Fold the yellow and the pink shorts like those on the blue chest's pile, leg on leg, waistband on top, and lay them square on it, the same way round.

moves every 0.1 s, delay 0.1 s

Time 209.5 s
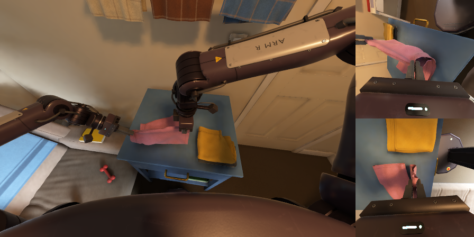C553 R503611317500600500497500400009e570513298 L442625321576564498436576493002e367558252

Re500506498 L501500499e500508502
R501500499 Le500506502
hold
hold
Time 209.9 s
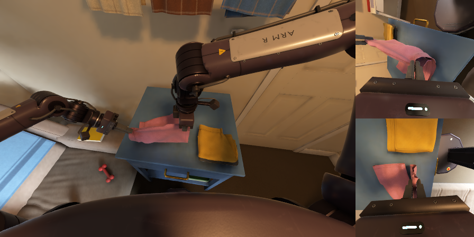C553 R503608317500600500497500400009e571511297 L442622321577564498436576493002e367557251

hold
hold
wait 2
R502500504 L501500502498498500500
R502501509 L502500506495496500500
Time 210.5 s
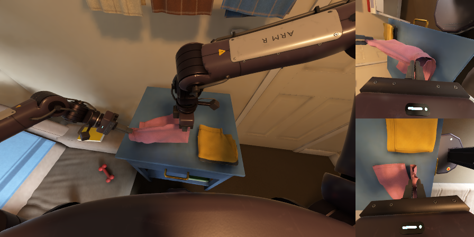C553 R503608318500600500497500400009e570511297 L442623322577564498436576492002e367557252

R502502511499500500500 L502501508494495501500
R502503513 L501501509494495501500
R502504514 L502501509493494500500
R502505515 L502502510492493500500
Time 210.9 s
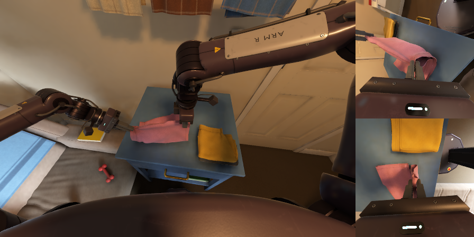C553 R504610325500600498497498400009e569513298 L443623326577564497437574477002e368558256

R501506516499500500500 L502503510492493501500
R502507517 L502503511492493501500
R502509518 L502503512491492500500
R502509517499500501500 L502504511491492500500
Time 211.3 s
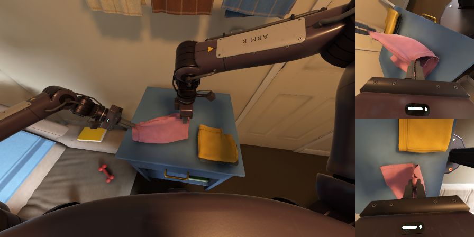C553 R504614333500600496497497400009e566515301 L443625332577564497440570460002e370560261

R502510517 L502505511491492501500
R502511517e488507505 L501505511491492501500
R502512516499499500500 L501505511491492500500
R501512516 L501506510492493500500
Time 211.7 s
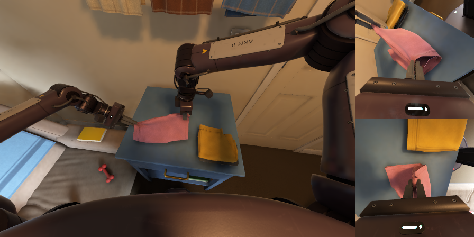C553 R504618340500600495498495400009e562518303 L443627337577564497445563446002e372562266

R502513516499500500500 L501507510493494501500
R502515515 L502507509494495501500e507501514
R502516514499500500500 L502507509495495500500
R501517513 L501507509495495500500
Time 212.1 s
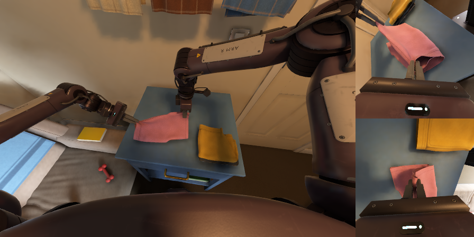C553 R505624347500600493498493400009e557523306 L444630341576564497450557435002e374563270

R501517512499500501500 L501508508495495500500
R501517511 L501508507496496500500
R502516510499500500500e491520507 L501508506496496500500
R502515508 L501508505496496501500
